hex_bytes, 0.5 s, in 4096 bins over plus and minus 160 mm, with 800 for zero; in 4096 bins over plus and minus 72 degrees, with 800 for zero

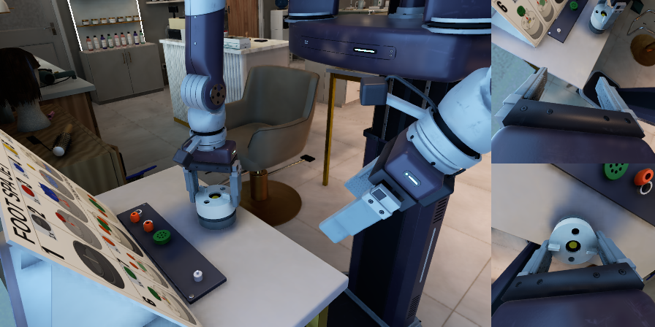R -82 374 574, 0 100 0, -97 0 24, 82. L 119 248 346, -53 78 33, 52 -1 86, 94. Base. Camera 1281, -2 46 89, 100 5 0

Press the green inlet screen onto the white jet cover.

7FC80B7F77FD7FE7FE00080080080080080080000D800800800
